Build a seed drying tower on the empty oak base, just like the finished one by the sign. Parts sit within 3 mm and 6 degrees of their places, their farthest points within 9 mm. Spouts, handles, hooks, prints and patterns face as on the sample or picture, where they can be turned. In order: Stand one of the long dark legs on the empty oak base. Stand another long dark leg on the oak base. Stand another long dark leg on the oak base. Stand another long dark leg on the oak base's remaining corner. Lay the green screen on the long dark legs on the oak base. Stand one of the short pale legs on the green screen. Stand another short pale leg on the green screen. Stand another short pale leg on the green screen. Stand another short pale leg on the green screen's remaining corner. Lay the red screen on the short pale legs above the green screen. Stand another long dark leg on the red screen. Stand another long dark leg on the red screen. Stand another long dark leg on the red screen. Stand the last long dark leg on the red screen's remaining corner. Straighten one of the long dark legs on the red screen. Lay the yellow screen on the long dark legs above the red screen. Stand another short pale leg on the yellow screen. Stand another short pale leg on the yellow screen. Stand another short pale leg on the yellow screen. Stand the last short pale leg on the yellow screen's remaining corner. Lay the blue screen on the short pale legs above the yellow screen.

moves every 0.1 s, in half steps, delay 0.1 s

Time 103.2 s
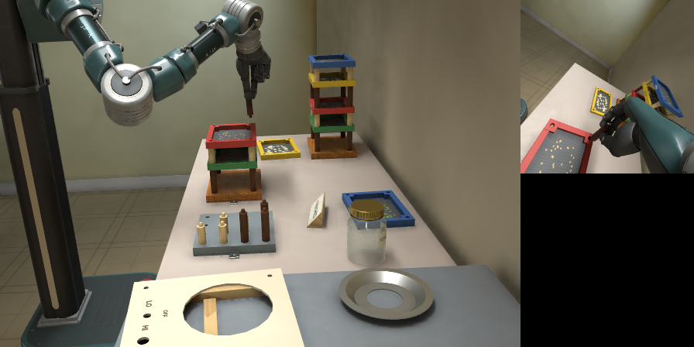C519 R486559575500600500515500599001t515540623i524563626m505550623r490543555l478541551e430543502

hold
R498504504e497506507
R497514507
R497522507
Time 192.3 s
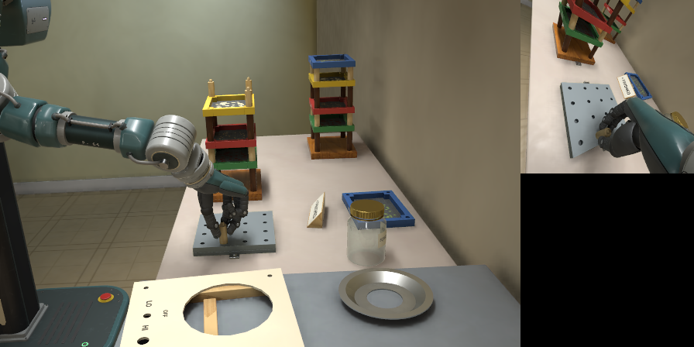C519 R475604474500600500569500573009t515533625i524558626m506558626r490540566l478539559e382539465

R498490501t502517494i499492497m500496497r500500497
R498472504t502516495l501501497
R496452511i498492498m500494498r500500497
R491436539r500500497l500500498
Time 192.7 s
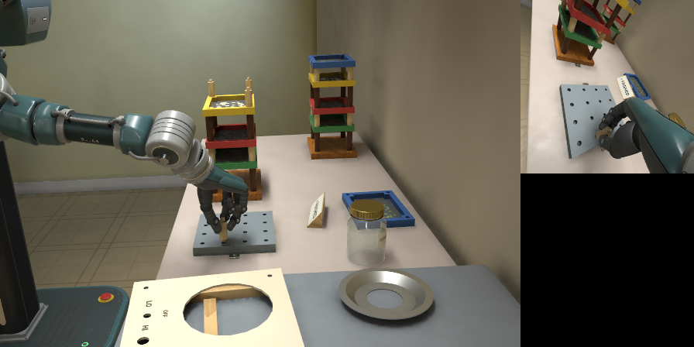C519 R475599474500600500569500573007t515537624i525557626m506560625r490540563l479540556e380537463

R487430567i497491497m500493497r500500497l500500498
R485428588
R485428591r500501497l500501498
R485430591t502515495m499492497l500501498
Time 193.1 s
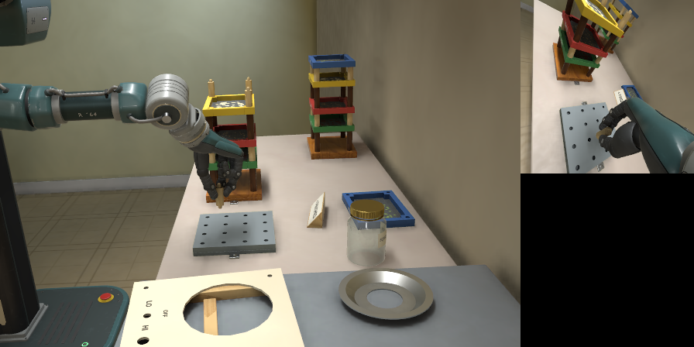C519 R472586489500600500569500573007t514536624i524557626m506559625r490540559l479540554e377535460

R484430589t503516495r500501497l500501498
R485432591l500501498
R485430591t503517494i498491496r499501498
R485430591t503518493i498490496m500492496
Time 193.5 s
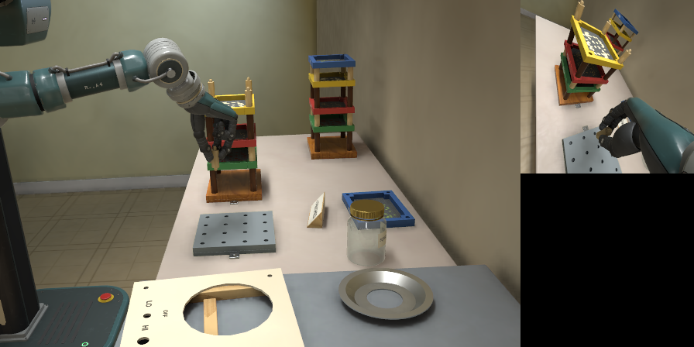C519 R469572507500600500569500573006t515536624i524557626m505559625r490541556l478542551e379534460

R485430591r499502499
R483432592i498489496
R483432592r500501500
R484432589
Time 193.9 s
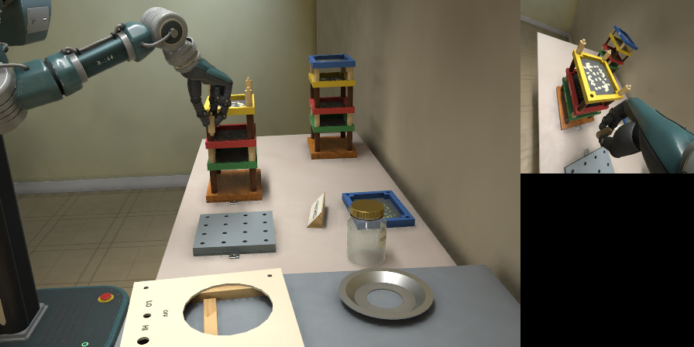C519 R466558525500600500569500573006t515537624i524557626m505559625r490543556l478542551e386535463

R486436585
R487446570
R490460550
R493478528
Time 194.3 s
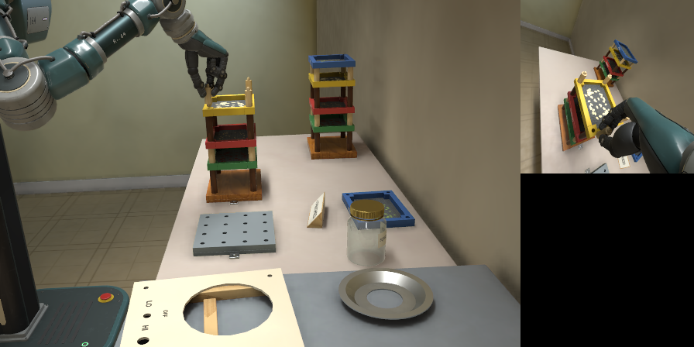C519 R464547538500600500569500573006t515537624i524556626m505559625r490543556l478542551e395535469

hold
hold
hold
hold
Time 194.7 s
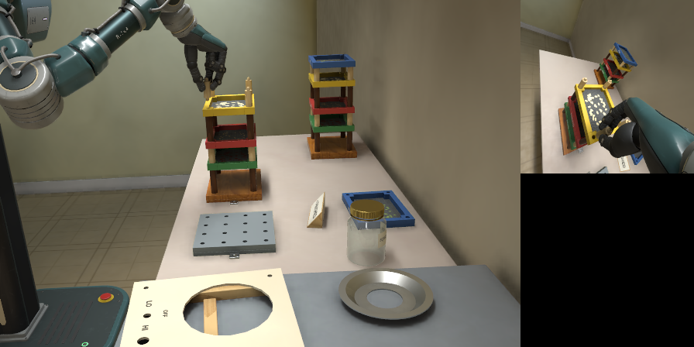C519 R464546540500600500569500573006t515537624i524556626m505559625r490543556l478542551e396535470

hold
hold
R497500502
R497502502
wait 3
R497508502
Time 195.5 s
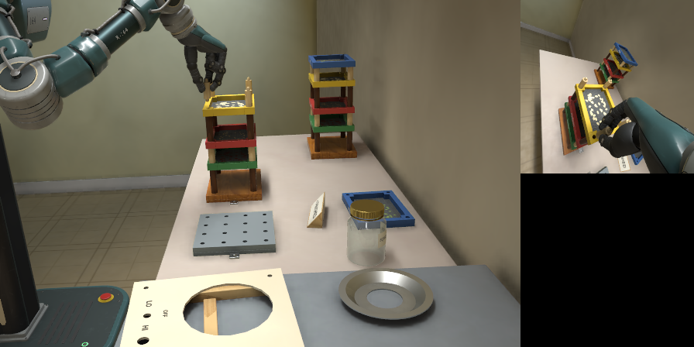C519 R464547540500600500569500573006t515537624i524556626m505559625r490543556l478542551e396535470

R497516502
R497520502
R498516504
R498512504
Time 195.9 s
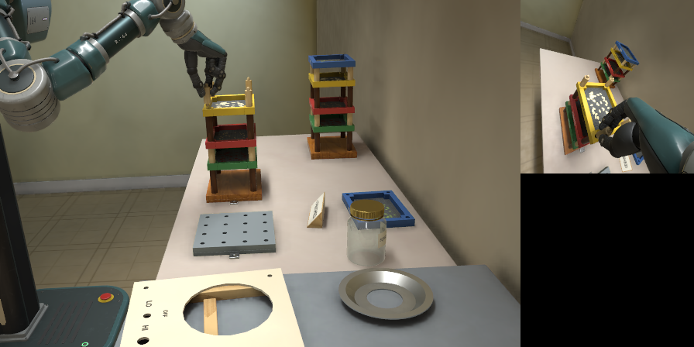C519 R464550540500600500569500573006t515537624i524556626m505559625r490543556l478542551e394536470

R497510502
R498508501
R496510501
R496516501t502518493i497489495m500491495
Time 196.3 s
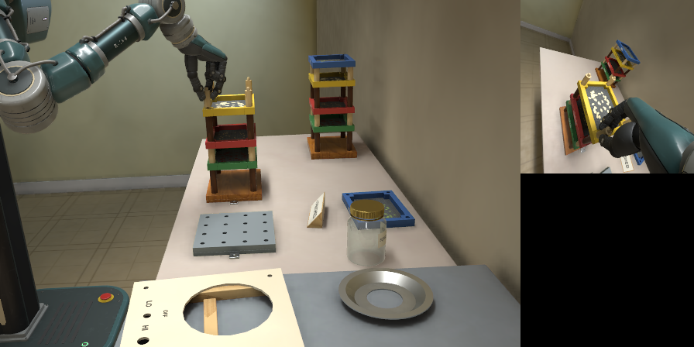C519 R464552540500600500569500573006t515537624i524556626m505559625r490543556l478542551e394537470

R496518501
R496516501
hold
hold
